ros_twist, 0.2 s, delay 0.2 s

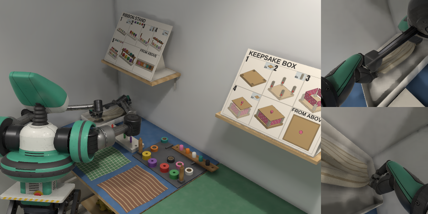R 815 -261 46, 42 -17 -89, 87 35 34, 0, tips 16 36 123, 21 47 125, 7 47 126, -12 47 122, -28 49 109. L 672 -128 52, 29 0 -96, -84 -48 -25, 0, tips 15 -44 124, 21 -58 125, 4 -56 125, -13 -52 122, -27 -54 109. Base. Camera -1235 -657 1165, 88 7 -47, 8 -100 1

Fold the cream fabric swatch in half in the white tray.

right_twist: {linear: {x: 0.000, y: -0.005, z: -0.006}, angular: {x: 0.00, y: 0.00, z: 0.00}}
right_gripper: {position: 0.000}
right_thumb: {thumb_x: 0.000, thumb_y: 0.000, thumb_z: 0.000}
right_index: {index_x: 0.000, index_y: 0.000, index_z: 0.000}
right_middle: {middle_x: 0.000, middle_y: 0.000, middle_z: 0.000}
right_ring: {ring_x: 0.000, ring_y: 0.000, ring_z: 0.000}
right_little: {little_x: 0.000, little_y: 0.000, little_z: 0.000}
left_twist: {linear: {x: 0.000, y: 0.000, z: 0.000}, angular: {x: 0.00, y: 0.00, z: 0.00}}
left_gripper: {position: 0.001}
left_thumb: {thumb_x: 0.000, thumb_y: 0.000, thumb_z: 0.000}
left_index: {index_x: 0.000, index_y: 0.000, index_z: 0.000}
left_middle: {middle_x: 0.000, middle_y: 0.000, middle_z: 0.000}
left_ring: {ring_x: 0.000, ring_y: 0.000, ring_z: 0.000}
left_little: {little_x: 0.000, little_y: 0.000, little_z: 0.000}
cmd_vel: {linear: {x: 0.000, y: 0.000}, angular: {z: 0.00}}
